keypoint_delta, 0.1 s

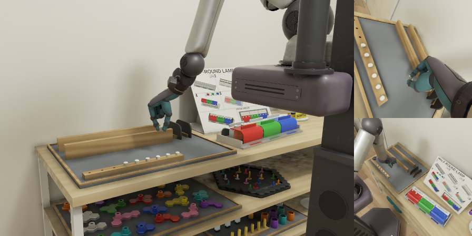R -51 266 1051, 6 100 7, -93 3 37, 1, tips 17 35 124, 16 58 127, 7 44 66, -10 42 58, -22 41 53. Base. Camera 369, 0 22 98, 100 -1 0

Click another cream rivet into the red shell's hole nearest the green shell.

R453504459519491539530490540t501507498i501492497m500500500r500500500l501500500 B500500500
